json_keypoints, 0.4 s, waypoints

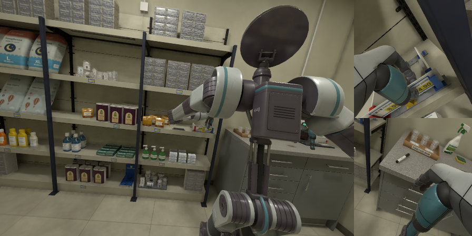R 334 -521 158, -4 14 -99, 100 2 -4, 119, tips 21 -14 152, 30 130 154, 6 130 155. L 815 59 68, 11 5 -99, -99 -7 -11, 2, tips 20 -47 152, 30 -70 153, 2 -69 154. Base. Camera -584 347 403, 98 5 -20, 8 -99 12
{"right": {"points": [338.8, -538.2, 276.3, 264.2, -522.0, 160.5, 403.1, -519.9, 154.8], "thumb": [21.3, -13.6, 151.9], "index": [29.9, 129.6, 153.6], "middle": [5.8, 130.3, 154.5]}, "left": {"points": [802.0, 52.7, 186.9, 804.0, 58.5, 66.6, 825.7, 59.9, 69.0], "thumb": [20.2, -47.1, 152.3], "index": [29.6, -69.7, 153.5], "middle": [2.4, -69.2, 153.5]}, "base": [0.0, 0.0, 0.000]}

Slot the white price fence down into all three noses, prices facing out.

{"right": {"points": [339.5, -538.7, 276.2, 264.3, -522.9, 160.8, 403.1, -519.0, 154.5], "thumb": [21.2, -13.5, 151.9], "index": [30.0, 129.5, 153.6], "middle": [5.7, 130.2, 154.5]}, "left": {"points": [802.1, 52.6, 206.7, 790.1, 57.3, 84.9, 839.6, 61.0, 90.3], "thumb": [21.4, -32.6, 153.1], "index": [29.7, -83.7, 154.3], "middle": [4.0, -83.3, 154.9]}, "base": [-0.1, 0.1, 0.001]}
